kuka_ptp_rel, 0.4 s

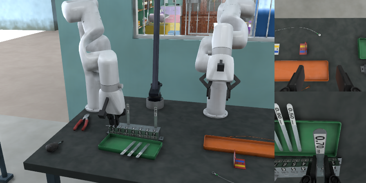R joints -26 7 53 131 -3 48 40, 439 -126 115, -8 3 -100, -17 -98 -1, 12. L joints 16 -45 -11 162 -14 32 9, 420 291 246, 51 -6 -86, -12 -99 0, 60. Camera 1463 156 636, -92 -16 -35, -17 99 -2

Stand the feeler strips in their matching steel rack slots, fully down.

R: PTP_REL {A1 3.69, A2 -16.42, A3 3.85, A4 9.88, A5 4.25, A6 -12.39, A7 4.21}
R: GRIP(5.9)
